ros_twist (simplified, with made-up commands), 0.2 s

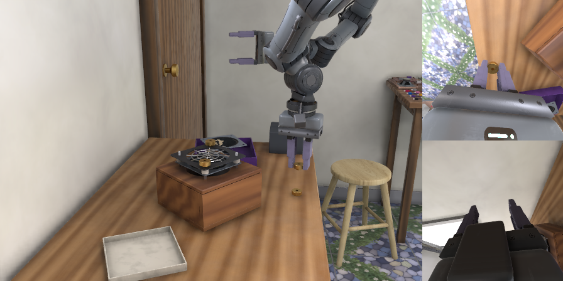R 505 -99 345, 95 33 0, 0 0 -100, 70. L 271 229 115, -1 0 -100, 99 -16 0, 25. Base. Camera 219 1211 508, 25 -91 -33, -97 -26 -2

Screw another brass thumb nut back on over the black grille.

right_twist: {linear: {x: 0.000, y: 0.000, z: 0.000}, angular: {x: 0.00, y: 0.00, z: 0.00}}
right_gripper: {position: 0.070}
left_twist: {linear: {x: 0.023, y: 0.009, z: 0.160}, angular: {x: -0.01, y: -0.03, z: 2.00}}
left_gripper: {position: 0.000}
cmd_vel: {linear: {x: 0.000, y: 0.000}, angular: {z: 0.00}}
